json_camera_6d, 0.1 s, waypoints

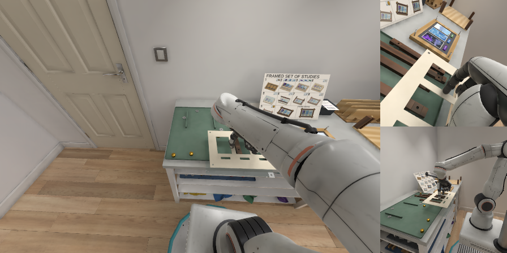R 257 93 615, 2 64 77, 100 2 -4, 53, tips 21 16 177, 21 117 178, 9 64 88, -14 60 80, -31 59 73. Base. Camera 609, 0 -71 -71
{"arm": {"position": [0.257, 0.093, 0.615], "rotation": [0.039, -0.771, 0.635, 0.999, 0.019, -0.038], "gripper": 0.053, "thumb": [0.021, 0.016, 0.177], "index": [0.021, 0.117, 0.178], "middle": [0.009, 0.064, 0.088], "ring": [-0.014, 0.060, 0.080], "little": [-0.031, 0.059, 0.073]}, "base": [0.000, 0.000, 0.000]}

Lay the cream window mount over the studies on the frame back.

{"arm": {"position": [0.289, 0.083, 0.615], "rotation": [0.038, -0.772, 0.635, 0.999, 0.018, -0.038], "gripper": 0.038, "thumb": [0.022, 0.042, 0.173], "index": [0.023, 0.093, 0.175], "middle": [0.009, 0.063, 0.089], "ring": [-0.014, 0.060, 0.080], "little": [-0.030, 0.059, 0.073]}, "base": [0.000, 0.001, 0.000]}
